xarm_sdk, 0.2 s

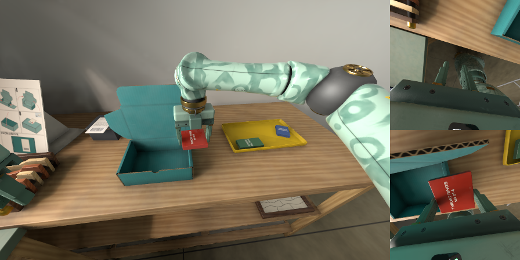R 528 -65 124, -1 -1 -100, -2 -100 1, 81. L 378 307 169, -1 0 -100, 0 -100 0, 29. Base. Head -10 39. Camera 214 -14 424, 77 -13 -63, -17 -99 0
right.set_servo_cartesian([528.4, -65.0, 124.5, 179.6, 0.5, -1.4])
right.set_gripper_position(627)
left.set_servo_cartesian([378.1, 306.8, 169.2, 179.8, 0.3, 0.2])
left.set_gripper_position(227)
base.move(0.0, 0.0, 0.0)
head.move(-9.6, 39.0)

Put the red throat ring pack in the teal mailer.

right.set_servo_cartesian([530.9, -11.5, 118.9, 180.0, -0.1, -1.9])
right.set_gripper_position(591)
left.set_servo_cartesian([378.1, 306.8, 169.3, 179.8, 0.3, 0.2])
